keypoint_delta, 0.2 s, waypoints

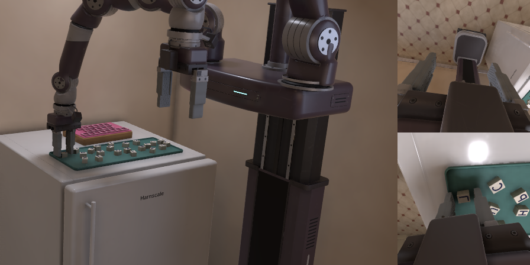R -385 530 1636, 0 100 0, 66 0 75, 36. L -20 234 1072, 0 100 0, -65 0 76, 94. Base. Camera 554, 2 26 97, 100 -8 0

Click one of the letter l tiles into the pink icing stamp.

R500500500524501528477501473 L500500500500500500500500500 B500500500
